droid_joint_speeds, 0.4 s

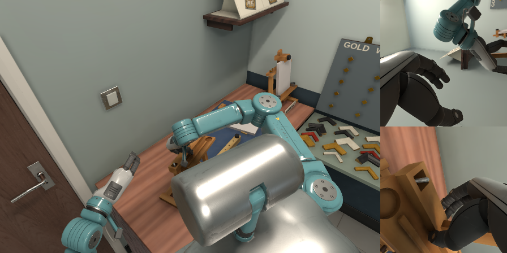R joints 112 24 -92 109 67 -94 42, 503 -104 1055, 8 -53 -85, 86 46 -21, 31, tips 14 23 124, 24 70 125, 6 70 125. L joints 27 33 -1 144 64 -47 -37, 453 124 1171, 84 -42 -34, 6 70 -71, 50, tips 15 -14 124, 24 -80 125, 6 -79 125. Torso joints 282. Base. Camera -52 170 1696, 68 -37 -64, -52 -85 -6

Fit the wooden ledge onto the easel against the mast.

[-0.17, 0.03, -0.13, 0.14, -0.21, 0.06, 0.18, 0.83, 0.000, 0.000, 0.000, 0.000, 0.000, 0.000, 0.000, 0.000, 0.000, 0.00, 0.00, 0.00, 0.00, 0.00, 0.00, 0.00, 0.48, 0.000, 0.000, 0.000, 0.000, 0.000, 0.000, 0.000, 0.000, 0.000, 0.000, 0.000, 0.000, 0.000]
